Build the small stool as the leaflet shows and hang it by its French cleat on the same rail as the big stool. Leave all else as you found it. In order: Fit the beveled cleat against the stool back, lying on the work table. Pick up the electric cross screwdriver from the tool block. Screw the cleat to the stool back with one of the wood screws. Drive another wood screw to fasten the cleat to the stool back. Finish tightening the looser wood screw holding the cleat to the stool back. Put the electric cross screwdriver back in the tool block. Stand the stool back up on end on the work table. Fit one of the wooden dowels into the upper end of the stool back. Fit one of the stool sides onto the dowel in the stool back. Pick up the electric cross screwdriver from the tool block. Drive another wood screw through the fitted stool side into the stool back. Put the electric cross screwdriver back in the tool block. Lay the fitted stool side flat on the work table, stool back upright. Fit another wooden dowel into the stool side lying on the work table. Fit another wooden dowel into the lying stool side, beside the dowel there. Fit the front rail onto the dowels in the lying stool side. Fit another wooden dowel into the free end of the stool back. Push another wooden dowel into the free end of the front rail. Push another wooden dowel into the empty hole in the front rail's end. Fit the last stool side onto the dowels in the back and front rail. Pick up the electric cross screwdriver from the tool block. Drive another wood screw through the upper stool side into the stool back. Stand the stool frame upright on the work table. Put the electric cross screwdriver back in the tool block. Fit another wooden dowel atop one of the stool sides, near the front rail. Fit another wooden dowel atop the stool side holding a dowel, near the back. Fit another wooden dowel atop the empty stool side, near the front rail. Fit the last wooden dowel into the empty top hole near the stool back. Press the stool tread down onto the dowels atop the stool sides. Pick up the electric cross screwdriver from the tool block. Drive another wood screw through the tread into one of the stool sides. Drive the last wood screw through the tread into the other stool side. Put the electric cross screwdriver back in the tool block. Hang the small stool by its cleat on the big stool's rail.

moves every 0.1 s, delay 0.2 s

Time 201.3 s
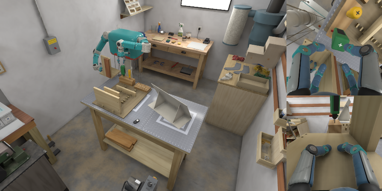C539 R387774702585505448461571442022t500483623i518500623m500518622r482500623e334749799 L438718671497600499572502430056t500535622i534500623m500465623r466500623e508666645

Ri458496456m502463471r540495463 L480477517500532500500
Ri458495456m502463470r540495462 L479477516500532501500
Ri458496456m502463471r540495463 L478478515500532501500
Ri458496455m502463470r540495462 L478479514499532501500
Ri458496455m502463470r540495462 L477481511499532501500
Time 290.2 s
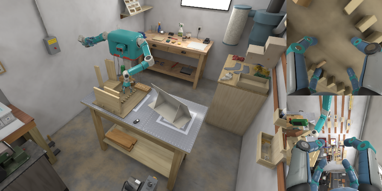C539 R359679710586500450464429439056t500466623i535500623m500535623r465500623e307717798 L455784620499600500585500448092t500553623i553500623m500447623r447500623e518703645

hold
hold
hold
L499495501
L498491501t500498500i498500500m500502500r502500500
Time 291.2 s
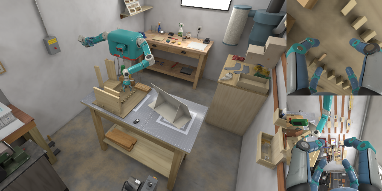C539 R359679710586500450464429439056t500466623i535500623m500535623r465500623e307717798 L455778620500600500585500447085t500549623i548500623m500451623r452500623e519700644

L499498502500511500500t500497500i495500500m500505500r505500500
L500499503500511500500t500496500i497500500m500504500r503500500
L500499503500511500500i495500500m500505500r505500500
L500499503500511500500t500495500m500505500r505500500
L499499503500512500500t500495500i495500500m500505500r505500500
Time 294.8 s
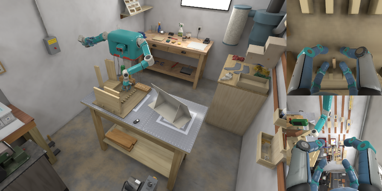C539 R359679710586500450464429439056t500466623i535500623m500535623r465500623e307717798 L454784624500600500524500403037t500525623i526500623m500474623r474500623e517701644

L501499501
Li500500501m500500501
L500499500
hold
hold
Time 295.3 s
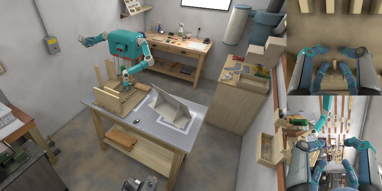C539 R359679710586500450464429439056t500466623i535500623m500535623r465500623e307717798 L454785624500600500524500403037t500525623i526500623m500474623r474500623e517702644

hold
Lt500496500i495500500m500505500r504500500
hold
Lt500498500i498500499m500502499r502500500
Lt500497499i494500498m500507498r505500498
Lt500494498i489500496m500511496r510500496
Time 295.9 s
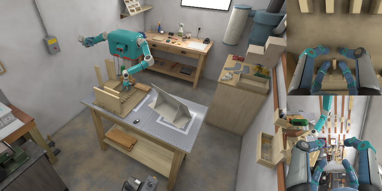C539 R359679710586500450464429439056t500466623i535500623m500535623r465500623e307717798 L454784624500600500524500403030t500522623i522500623m500478623r477500623e517702644

Lt500492497i487500495m500513495r513500495
Lt500493497m500510495
Lt500504502i507500503m500492503r494500503
Lt500505503i508500504m500492504r492500504
Lt500502501i502500502m500498502r498500502
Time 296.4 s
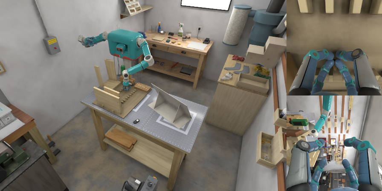C539 R359679710586500450464429439056t500466623i535500623m500535623r465500623e307717798 L454785624500600500524500403010t500514620i510500618m500490618r489500619e517702644

Lt500495498i492500497m500508497r507500497
Lt500493497i489500495m500511495r511500495
Lt500494498i491500496m500509496
Lt500503503i506500504m500494504r495500504
Lt500504503i505500504m500495504r494500504
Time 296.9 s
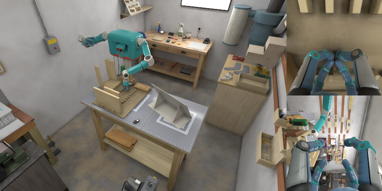C539 R359679710586500450464429439056t500466623i535500623m500535623r465500623e307717798 L454785624500600500524500403008t500513620i509500619m500492618r490500618e517702644

Lt500499500i499500500m500501500r501500500
Lt500497501i498500502m500502502r501500502
hold
Lt500498501i499500502m500501502r501500502
L500500501t500496500i496500500m500504500r504500500
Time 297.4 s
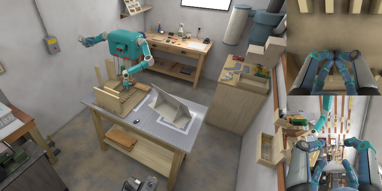C539 R359679710586500450464429439056t500466623i535500623m500535623r465500623e307717798 L454785624500600500524500403010t500513622i511500622m500490622r488500622e517702644

Lt500495500i495500500m500505500r505500500
Lt500496500i495500500m500505500r505500500
Lt500495500i494500500m500506500r506500500
Lt500495500i495500499r507500499
Lt500496498i493500497m500507497r506500497
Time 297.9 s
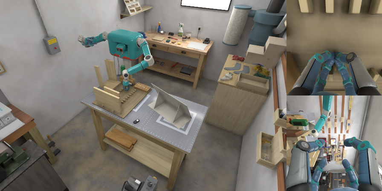C539 R359679710586500450464429439056t500466623i535500623m500535623r465500623e307717798 L454784624500600500524500403003t500508624i508500624m500492624r491500624e517702644

L501502500t500492495i487500493m500513493r512500493
Lt500494497i490500495m500510495r509500495
hold
hold
Lm500509495
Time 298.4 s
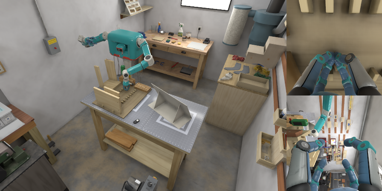C539 R359679710586500450464429439056t500466623i535500623m500535623r465500623e307717798 L454784624500600500523500403000t500507624i507500625m500493625r493500624e517702644

L501501500i492500496r508500496
L501499500t500497498i495500497m500505497r505500497
L502497500t500502498i501500498m500499498r499500498
L502495500t500505499i505500499m500495499r496500499
L501494500t500504499i504500499m500496499
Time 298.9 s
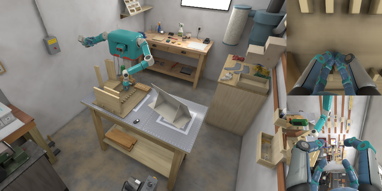C539 R359679710586500450464429439056t500466623i535500623m500535623r465500623e307717798 L454784624500600500524500403001t500507624i507500625m500493625r492500624e517702644

L500494501t500505500i506500500m500494500r495500500
L500495501t500505500i506500500m500494500r494500500
L499496501t500505500i506500500m500494500r494500500
L499496501t500504500i505500500m500495500r495500500
L499496501t500504500i504500500m500496500r495500500
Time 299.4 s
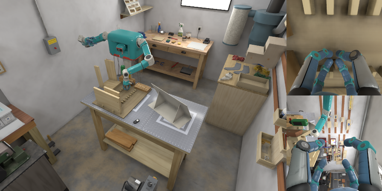C539 R359679710586500450464429439056t500466623i535500623m500535623r465500623e307717798 L454782623500600500524500403015t500515623i514500623m500486623r486500623e518700644

L500496501t500505500i505500500m500495500r494500500
L500496501i505500500m500495500
L500496501t500505500i505500500m500495500r495500500
L500496501t500504500i505500500m500495500r496500500
L500496501i503500500
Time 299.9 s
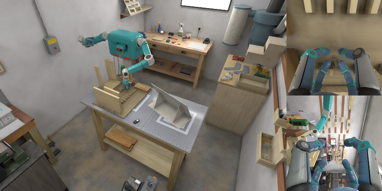C539 R359679710586500450464429439056t500466623i535500623m500535623r465500623e307717798 L454781624500600500524500403029t500521623i521500623m500479623r479500623e518700644

L500497501m500498500
L500497501
hold
L500498501
hold
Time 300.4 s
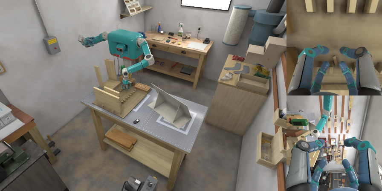C539 R359679710586500450464429439056t500466623i535500623m500535623r465500623e307717798 L453779624500600500524500403036t500525623i525500623m500475623r475500623e518699644

hold
L500495501t500503500i503500500m500497500r497500500
L500491501500497500500t500504500i505500500m500496500r495500500
L498492501500490500500t500505500i505500500m500495500r495500500
L497496501500484500500i504500500r496500500
L496498501500481500500t500503500i503500500m500496500r497500500
L497499501500480500500t500504500i504500500m500496500r496500500
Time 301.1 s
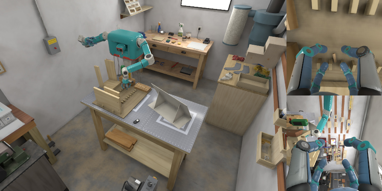C539 R359679710586500450464429439056t500466623i535500623m500535623r465500623e307717798 L453777624500600500533500406045t500529623i529500623m500471623r471500623e518698644

L497499501500480500500
L497499501500481500500t500504500i504500500m500496500r496500500
L496498501500481500500
L496498501500480500500
L496499501500480500500
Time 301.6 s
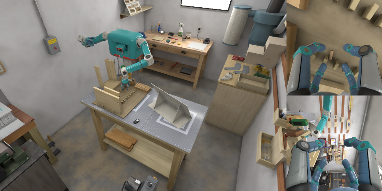C539 R359679710586500450464429439056t500466623i535500623m500535623r465500623e307717798 L451777624500600500565500424055t500534623i534500623m500466623r466500623e517700644

L497500501500482500500
L499503500500488500500
L500507500500494500500
L500509501e497502500
L500508501
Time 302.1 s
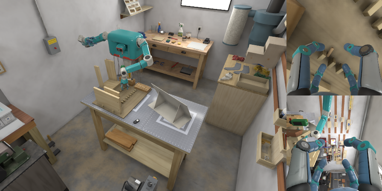C539 R359679710586500450464429439056t500466623i535500623m500535623r465500623e307717798 L449778624500600500584500447057t500535623i535500623m500465623r465500623e515701644

L500504500
hold
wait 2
L500499501
L500501501
L500504501
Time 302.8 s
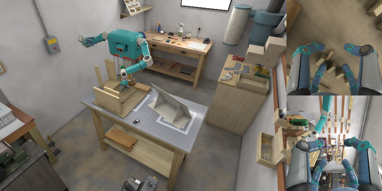C539 R359679710586500450464429439056t500466623i535500623m500535623r465500623e307717798 L449782624500600500585500447057t500535623i535500623m500465623r465500623e514703644

L501505501
L501504500
L501503500
L502501499
L504500499
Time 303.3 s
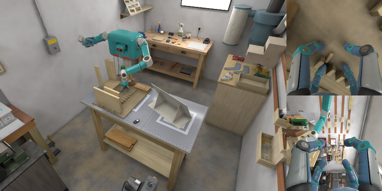C539 R359679710586500450464429439056t500466623i535500623m500535623r465500623e307717798 L449784624500600500585500447057t500535623i535500623m500465623r465500623e514704644

L505499498
L506499498
L506499497
L505499497i501500500
L505499498
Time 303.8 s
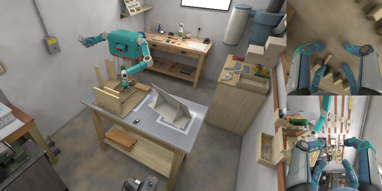C539 R359679710586500450464429439056t500466623i535500623m500535623r465500623e307717798 L451784623500600500585500447058t500535623i535500623m500464623r465500623e515704644

L506499498
L506499498
L506499499
L505499499
L505499499
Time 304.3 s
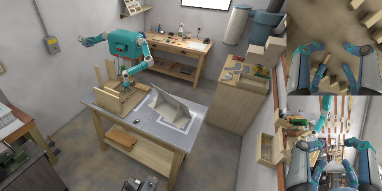C539 R359679710586500450464429439056t500466623i535500623m500535623r465500623e307717798 L454784621500600500585500447058t500535623i536500623m500464623r465500623e517704645

L504499499
Lm500501499
hold
hold
Lm500499500
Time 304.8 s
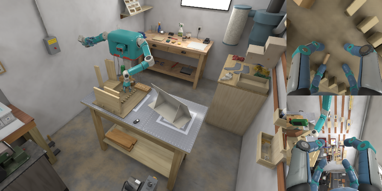C539 R359679710586500450464429439056t500466623i535500623m500535623r465500623e307717798 L455785621500600500585500447057t500535623i536500623m500465623r465500623e518703645

hold
L500497501t500498500i497500500m500502501r503500500
L500494501t500495499i492500498m500507499r508500498
L500491501t500492498i487500497m500512497r512500497
L501488501500502500500t500491497i487500496m500513496r513500496
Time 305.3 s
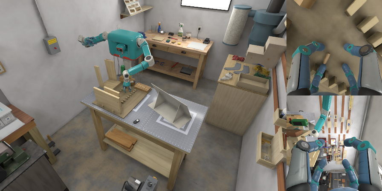C539 R359679710586500450464429439056t500466623i535500623m500535623r465500623e307717798 L455784621500600500585500447055t500534623i534500623m500466623r466500623e518703645

L502489502500506500500t500500501i502500501m500498501r497500501
L502494504500512500500t500500501i500500501m500500501r500500501
L503498505500515500500t500501502i503500503m500498503r497500503
L503499505500516500500i499500501m500501501r501500501
L503499504500516500500t500496499i493500498m500506498r507500498
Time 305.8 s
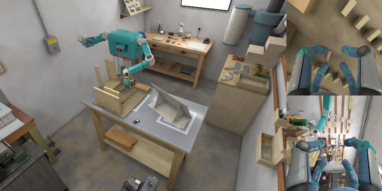C539 R359679710586500450464429439056t500466623i535500623m500535623r465500623e307717798 L456780622500600500578500437042t500528622i526500622m500473622r474500622e519701645

L503499504500516500500t500499500i499500500m500501500r501500500
L503500504500514500500t500496499i495500499m500505499r505500499
L502503504500511500500t500499501i503500502m500498502r497500502
L502505502500506500500t500499500i498500500m500502500r502500500
L501506501t500501501i503500501m500497501r497500501
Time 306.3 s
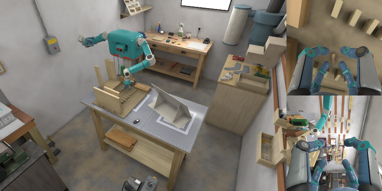C539 R359679710586500450464429439056t500466623i535500623m500535623r465500623e307717798 L457781624500600500557500418034t500525622i522500622m500477622r478500622e521700645

L500505501
L500502501
hold
hold
L501500500t500497499i497500499m500503499r503500499
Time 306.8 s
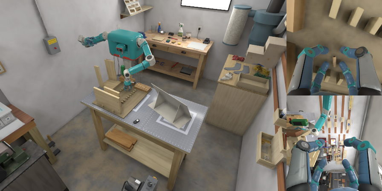C539 R359679710586500450464429439056t500466623i535500623m500535623r465500623e307717798 L457784624500600500554500416038t500526623i525500623m500475623r475500623e521702645

L501501500t500495498i494500498m500506498r506500498
L500501500t500499500i499500500m500501500r501500500
L500501501t500497499i496500499m500504499r504500499
Lt500499501i500500501m500501501r500500501
Lt500499500i498500500m500502500r502500500
Lt500498499i496500499m500504499r504500499
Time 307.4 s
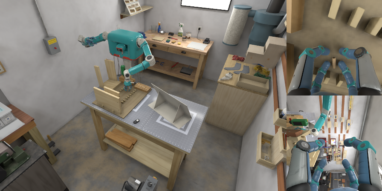C539 R359679710586500450464429439056t500466623i535500623m500535623r465500623e307717798 L457785624500600500554500416030t500522622i521500622m500479622r479500622e521702645

Lt500501500i500500501m500500501r500500501
Lt500497500i496500499m500504499r504500499
Lt500500501i500500501m500500501r500500501
Lt500499500i497500499m500503499r503500499
Lt500497499i494500498m500505498r505500498
Lt500499500i499500500m500501500r501500500
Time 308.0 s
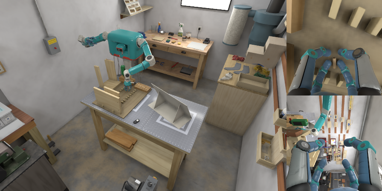C539 R359679710586500450464429439056t500466623i535500623m500535623r465500623e307717798 L457785624500600500554500416025t500520622i518500622m500482622r482500622e521702645

Lt500497499i497500499m500503499r503500499
Lt500502501i502500501m500498501r497500501
Lt500498499i497500499m500503499r503500499
Lt500500501i502500502m500498502r498500502
Lt500499500i499500500m500501500r501500500
Lt500498500i496500499m500504499r504500499
Lt500500501i499500500m500501500r501500500
Lt500497499i496500498m500504498r504500498
Lt500501501i504500502m500496502r497500502
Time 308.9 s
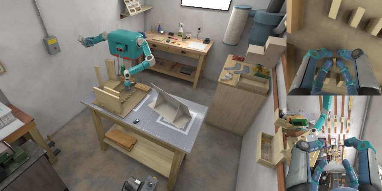C539 R359679710586500450464429439056t500466623i535500623m500535623r465500623e307717798 L457785624500600500554500416018t500517622i514500622m500485622r485500622e521702645

hold
Lm500496502r496500502
hold
hold
Lt500498499i497500499m500503499r503500499
